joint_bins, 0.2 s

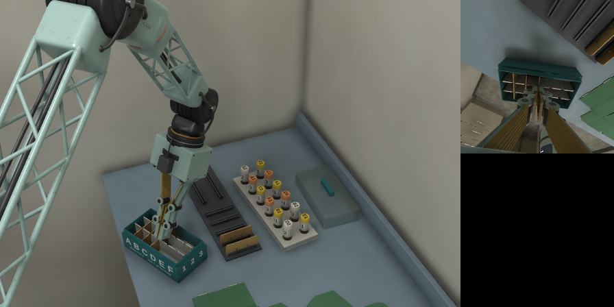R joints 45 50 99 8 56 10, 534 -446 80, -21 37 -90, -87 -49 0, 1. Torso joints 152. Base. Camera -511 -268 1165, 73 -25 -63, -35 -94 -3

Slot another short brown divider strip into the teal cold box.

128 128 128 128 128 128 22 128 128 128 128
